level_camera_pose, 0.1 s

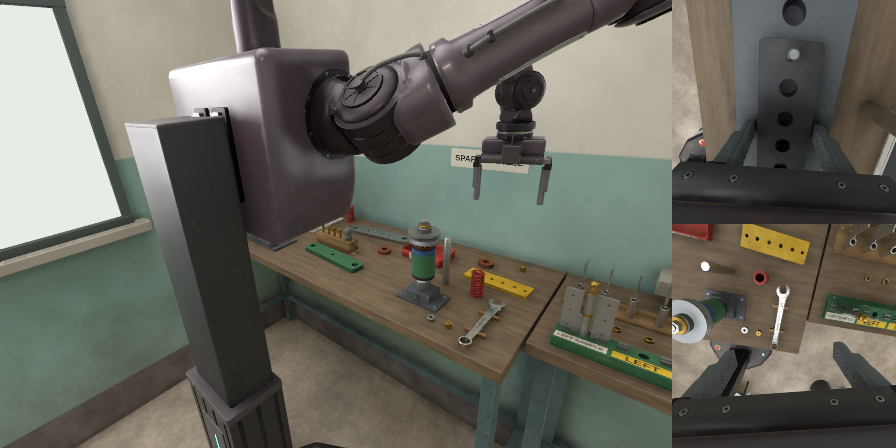R 344 243 693, 0 100 0, 87 0 -49, 110. L -347 518 1305, 0 100 0, 70 0 72, 66. Base. Camera 561, -3 37 93, 100 8 0
R586561423500600500587500451110 L413629576500600500570500572066 B500500500

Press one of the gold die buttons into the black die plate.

L413629576500600500570500572071
